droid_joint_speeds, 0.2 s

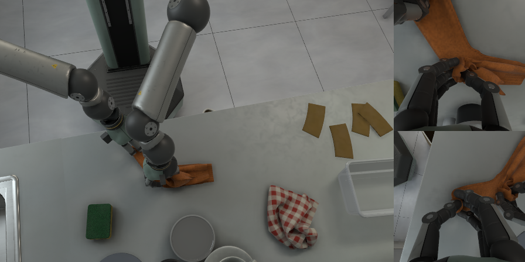R joints 101 21 -109 95 -55 3 137, 584 1 828, 18 29 -94, 85 43 29, 0, tips 0 -4 143, 23 -1 144, 0 12 148, -23 1 144. L joints 102 -5 -131 44 -64 36 52, 698 59 828, 5 -1 -100, 2 100 -1, 3, tips 0 10 144, 23 -9 146, 0 -11 147, -23 -9 146. Torso joints 627. Base. Camera 927 49 1786, -34 14 -93, 21 98 7

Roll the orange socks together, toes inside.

[0.00, 0.00, 0.00, 0.00, 0.00, 0.00, 0.00, 1.00, 0.000, 0.000, 0.000, 0.000, 0.000, 0.000, 0.000, 0.000, 0.000, 0.000, 0.000, 0.000, 0.00, -0.02, 0.00, 0.00, -0.01, 0.00, 0.01, 0.92, 0.000, 0.022, 0.002, 0.000, -0.015, 0.004, 0.000, -0.011, 0.001, 0.000, -0.013, 0.002, 0.000, 0.000, 0.000, 0.00]
